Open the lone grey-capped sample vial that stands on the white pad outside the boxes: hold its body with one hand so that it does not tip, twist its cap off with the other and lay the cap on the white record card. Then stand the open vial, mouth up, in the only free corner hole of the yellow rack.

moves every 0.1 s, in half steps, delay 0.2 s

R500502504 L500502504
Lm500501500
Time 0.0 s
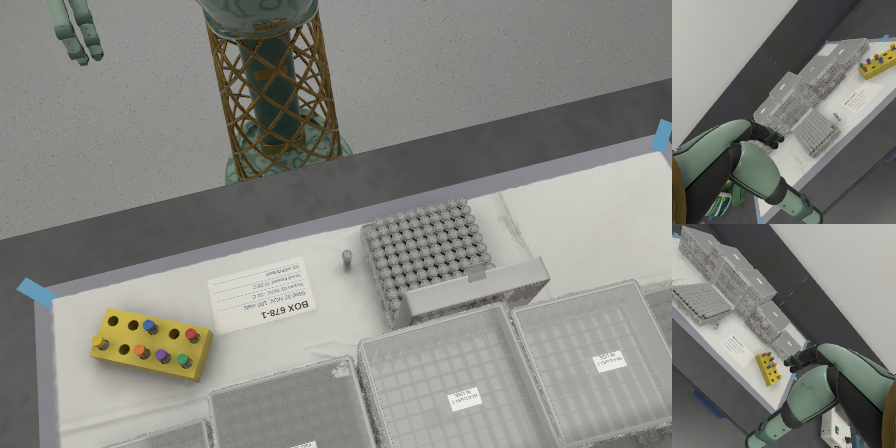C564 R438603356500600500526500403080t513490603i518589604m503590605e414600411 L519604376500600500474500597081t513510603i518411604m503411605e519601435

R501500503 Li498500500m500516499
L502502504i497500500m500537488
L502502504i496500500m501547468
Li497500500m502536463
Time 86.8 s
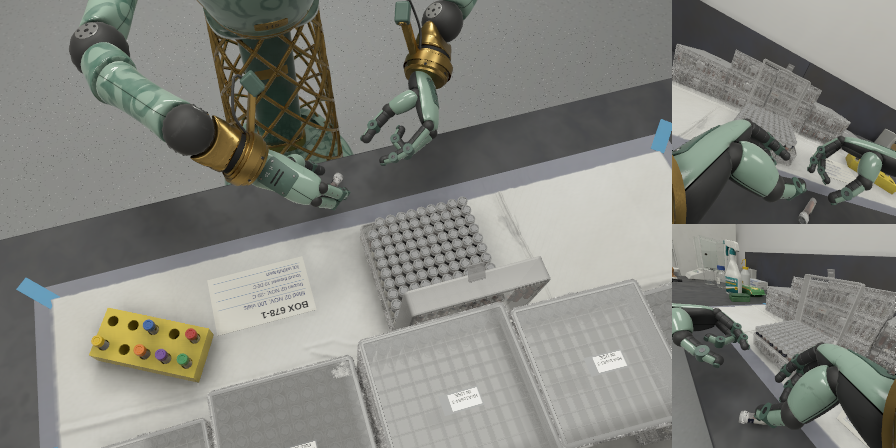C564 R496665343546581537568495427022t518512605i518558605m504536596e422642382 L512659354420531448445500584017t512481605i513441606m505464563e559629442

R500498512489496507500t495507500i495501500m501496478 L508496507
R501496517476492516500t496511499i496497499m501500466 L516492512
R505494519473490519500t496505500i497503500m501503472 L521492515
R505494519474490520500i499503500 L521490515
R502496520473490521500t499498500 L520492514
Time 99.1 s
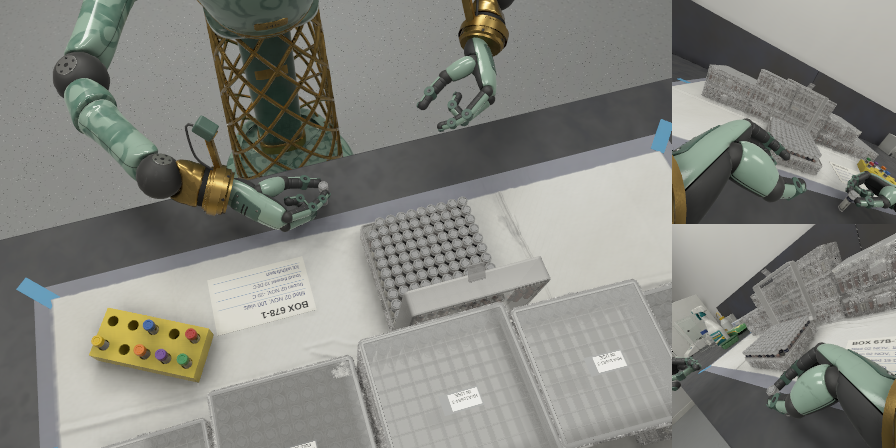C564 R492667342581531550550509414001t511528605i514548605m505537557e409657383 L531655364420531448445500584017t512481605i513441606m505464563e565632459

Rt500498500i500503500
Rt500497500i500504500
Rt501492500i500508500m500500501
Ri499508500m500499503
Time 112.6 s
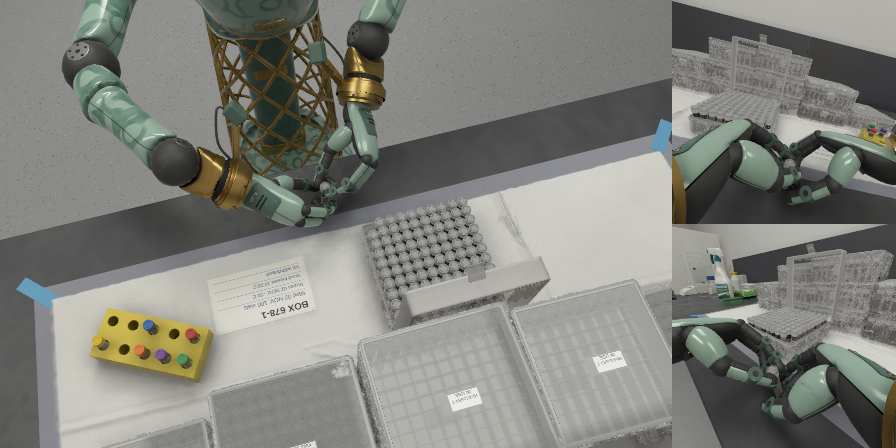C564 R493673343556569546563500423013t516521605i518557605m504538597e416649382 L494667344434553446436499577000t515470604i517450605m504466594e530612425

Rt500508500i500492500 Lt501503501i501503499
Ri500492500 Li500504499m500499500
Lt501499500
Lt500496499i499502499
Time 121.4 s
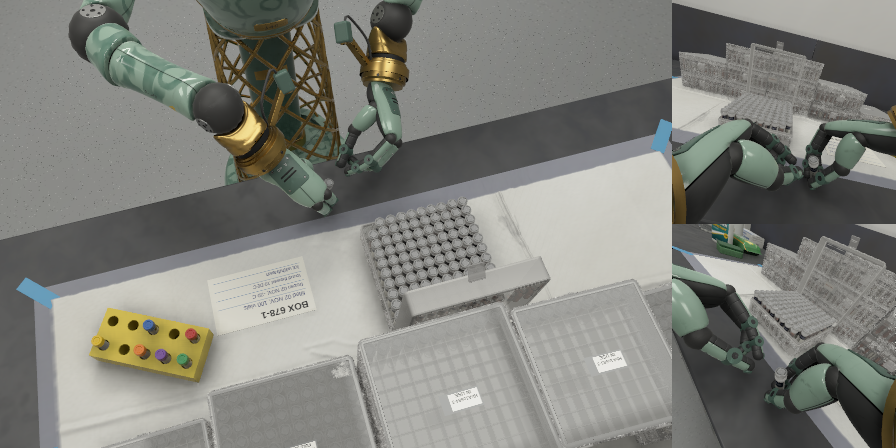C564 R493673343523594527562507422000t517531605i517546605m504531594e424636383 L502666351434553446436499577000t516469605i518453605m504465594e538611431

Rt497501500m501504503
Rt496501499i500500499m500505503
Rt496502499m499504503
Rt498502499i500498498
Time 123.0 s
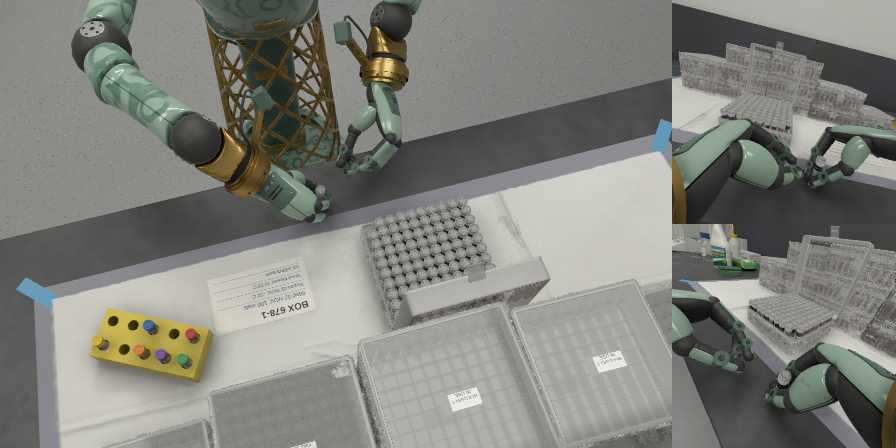C564 R493673343537583541563509423000t517532604i519545606m504533597e423642382 L502666351434553446436499577000t516469605i518453605m504465594e538611431

Rt500502500i497498498m499503503
Rt503502500i498494498m500502501
Ri498492498m500502500
Rt504503500i498490498m500503500
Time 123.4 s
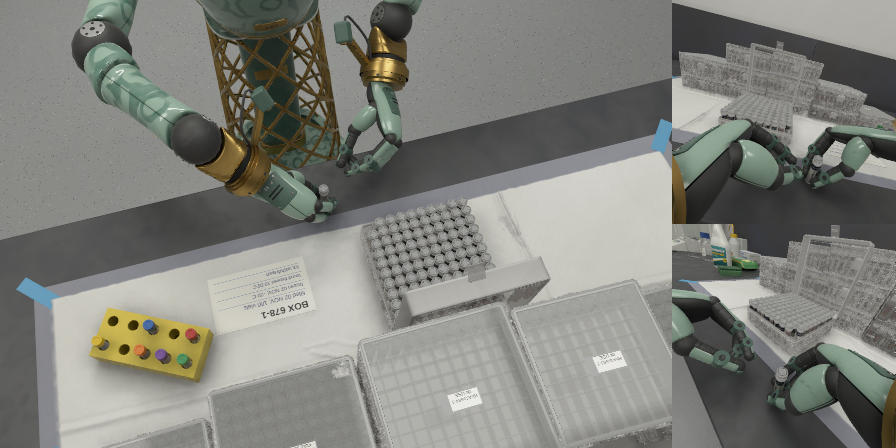C564 R493673343537583541563509423000t514532604i519550606m504535599e423642382 L502666351434553446436499577000t516469605i518453605m504465594e538611431

Rt505504499i499489497m500505500
Rt505507498i499487495m500506502
Rt503508497i499486494m499508504
Rt500507497m499510507
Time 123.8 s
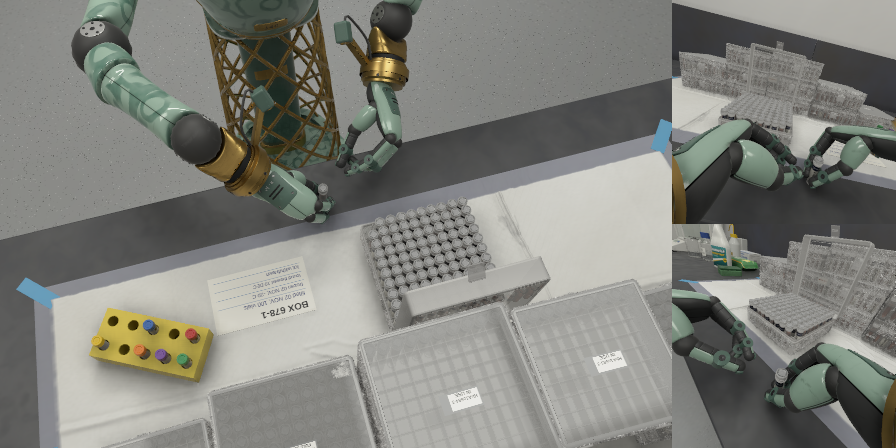C564 R493673343537583541563509423000t519533605i518546606m504535597e423642382 L502666351434553446436499577000t516469605i518453605m504465594e538611431

Rt495507497m498508506
hold
Rt495499501m501494497
Rm502491494
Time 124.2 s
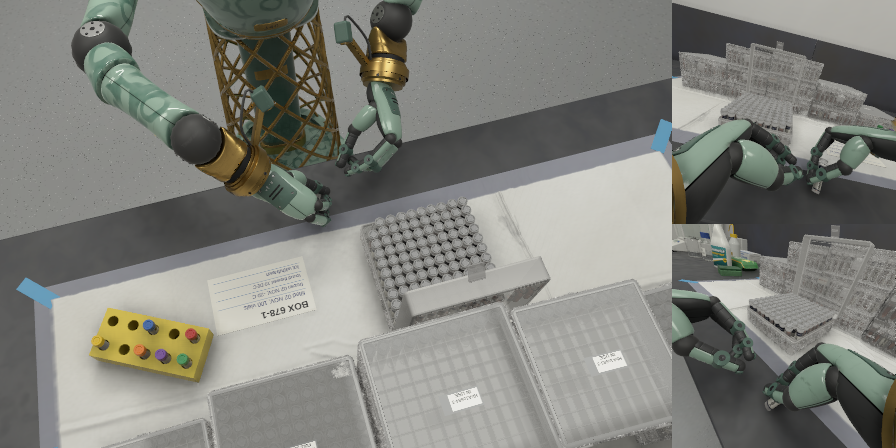C564 R493673343537583541563509423000t522535604i516540603m503544603e423642382 L502666351434553446436499577000t516469605i518453605m504465594e538611431

Rm501493495
Rm500499499
Rt497503499
R497498505t493499499i499503501m500498495
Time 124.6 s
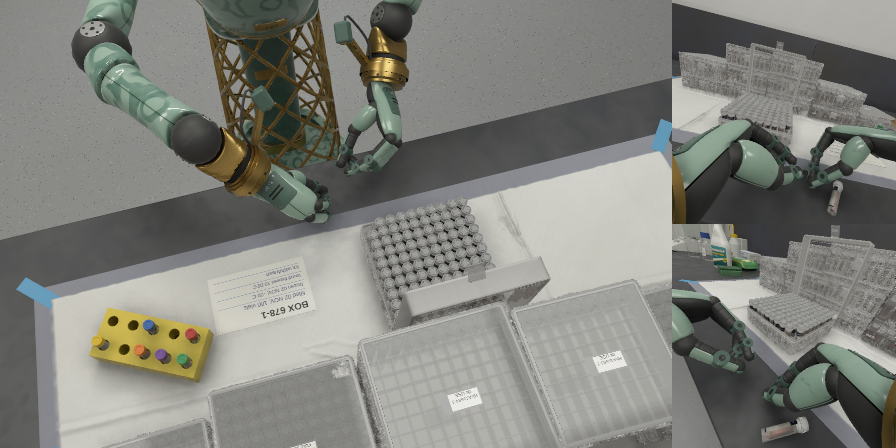C564 R493673343537583541563509423000t520531605i516538603m504537598e423642382 L502666351434553446436499577000t516469605i518453605m504465594e538611431

R497484505t493491499i497518503m501496472 L499500502498502503500
R499464506t493487500i498522503m501499465 L500498500496502507500
R497462505493494503500t497489500i498518502m501502476 L503498499491504511500
R492468505485486505500m501503490 L503498499488506516500
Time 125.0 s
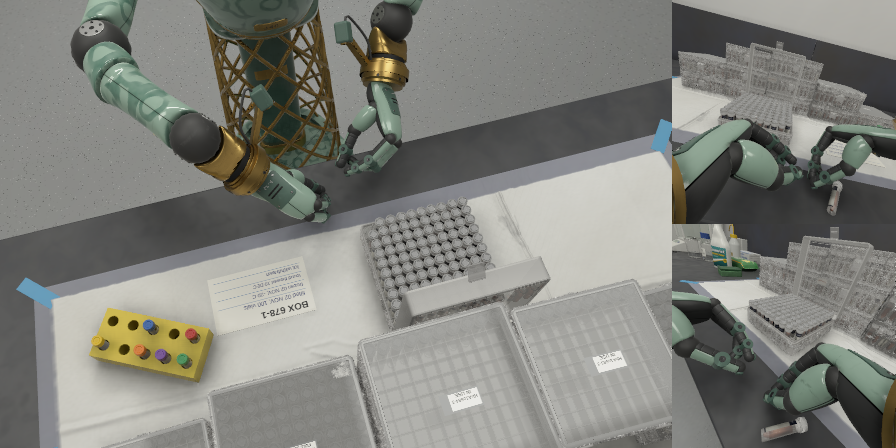C564 R493672343537583541563509423000t516529605i515543604m504534589e423641382 L502666351434552447437499578000t516469605i518453605m504465594e539612431

R489480503480480507500i499503500m500501497 L503498499487506518500
R487490502477476507500m500501498 L501498498488506516500
R486494503474474508500 L499496497488506516500
R485496505474474508500 L499496497488506516500
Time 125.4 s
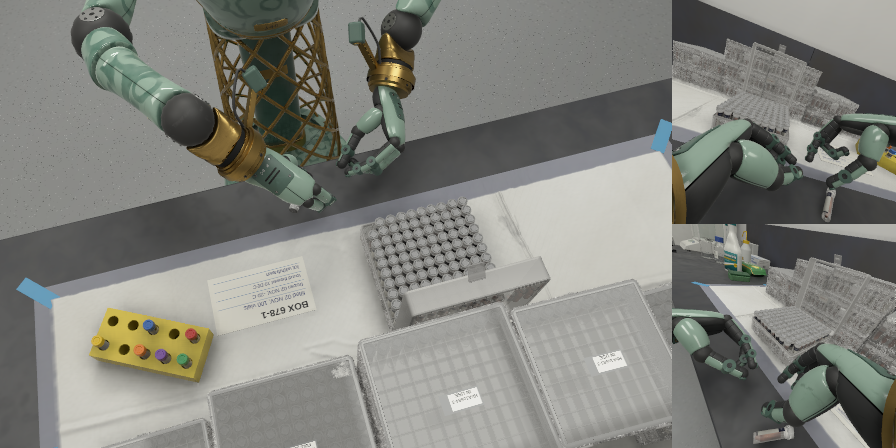C564 R491665343531588536570504429017t513518605i513561606m505536564e424637383 L502665350427541445440499580000t516469605i518453605m504465594e547620431

R484496504474476508500 L501496498487506518500
R484494504474476508500 L501498498489506519500
R485496502474476508500 L501498498490504517500
R486496503474476508500 L499496497488504516500
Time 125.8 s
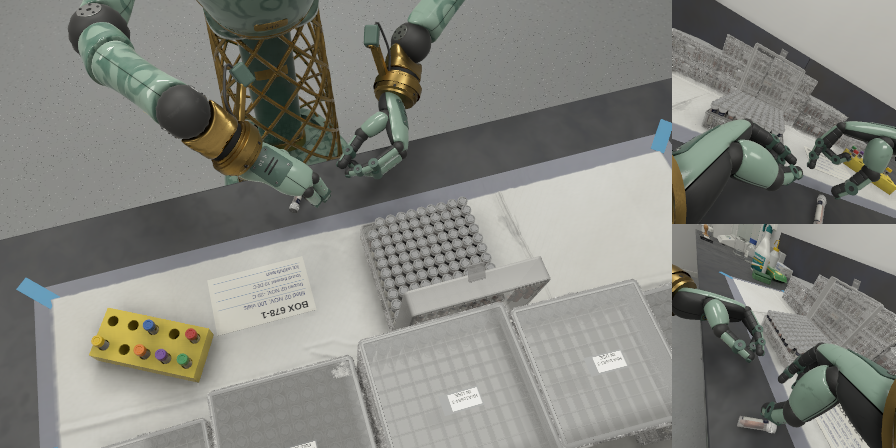C564 R489664342520595523582496443018t513518605i513561606m505537563e424635383 L503664349420526446444499583000t516469605i518453605m504465594e553630432

R485496505473474510500 L499498497487506518500
R484496504476474509500 L500498496488506516500
R486496503480480507500 L499498497489506514500
R489496503484484504500e502508497 L498498499491504511500
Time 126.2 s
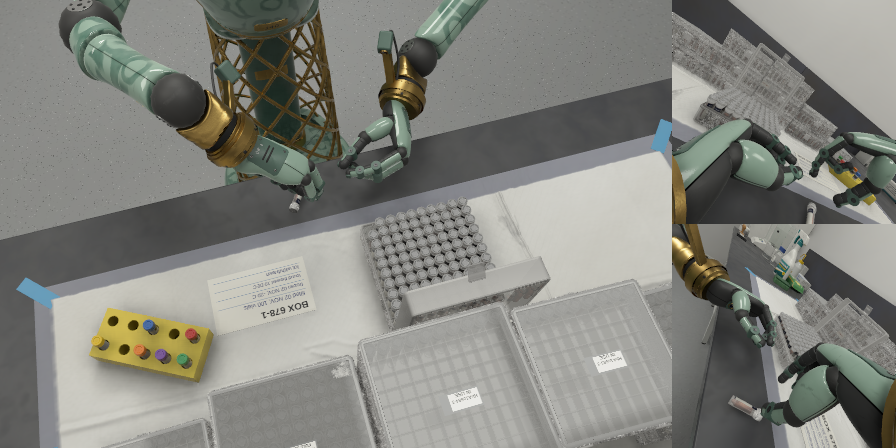C564 R486663341511599506592492461018t513518605i513561606m505537563e421634384 L503663348415510448447499585000t516469605i518453605m504465594e557640432

R492498505491490504500
L496498502499500502500
R497500505
hold
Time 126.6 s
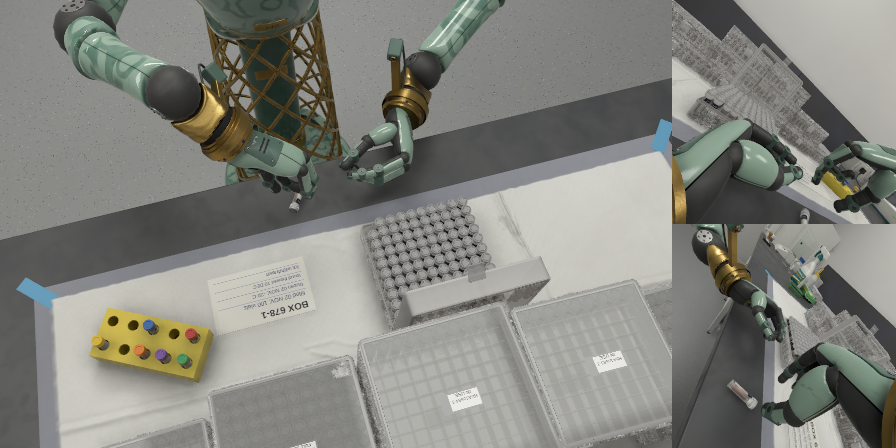C564 R484663340507600495596492474018t513518605i513561606m505537563e420634384 L503663347414501450450500586000t516469605i518453605m504465594e558646432

L498498503
hold
Lt501499500i500498501
Lt517491497i501483502m501492507
Lt533478488i503455497m502467515
Lt536465475i504441484m503434509
Lt520458465i503446475m500424492
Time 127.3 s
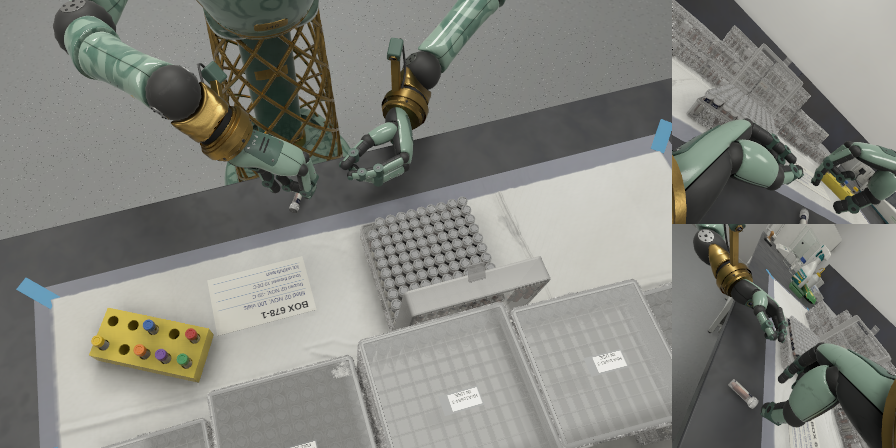C564 R483663341506600495596493474018t513518605i513561606m505537563e420634384 L503662348414500450450500586000t520467605i518449606m504464595e558646432

Lt500463467m497439478
Lt495478479
Lt496490490i500497497m498489491
Lt498497497i499510507m499501500
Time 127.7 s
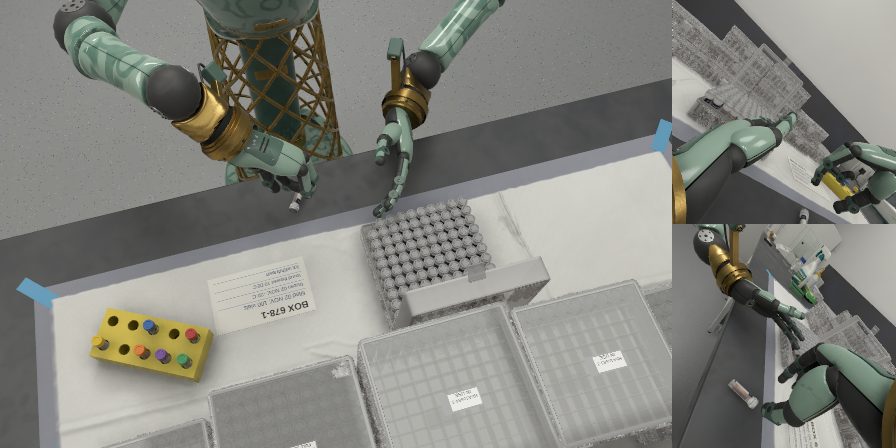C564 R483663341506600495596493474018t513518605i513561606m505537563e420634384 L503662348414500450450500586026t554420567i522383585m505380594e558646432

Lt500501502i498531512m499521509
Lt502504504i498544506m500542508
Lt503505504i498538497m500545500
Li499520494m500530496
